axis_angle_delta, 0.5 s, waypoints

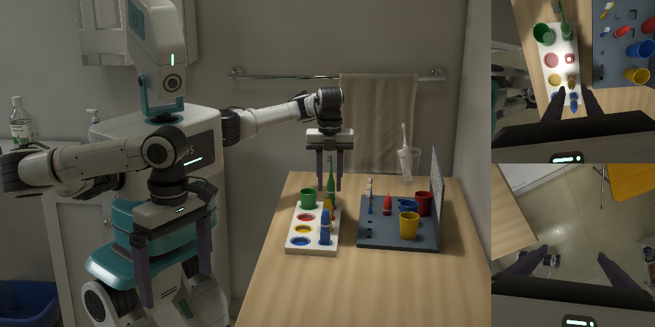R 497 -353 250, 0 0 -100, 0 -100 0, 128. L 340 360 160, 1 0 -100, 83 55 1, 40. Base. Camera 1215 -937 816, -64 69 -35, 74 67 -4

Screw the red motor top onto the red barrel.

right position: 0.0 0.0 0.0
left position: 2.8 7.8 0.7; rotation: 0.00 0.00 1.00 39.9
base: 0.0 0.0 0.0
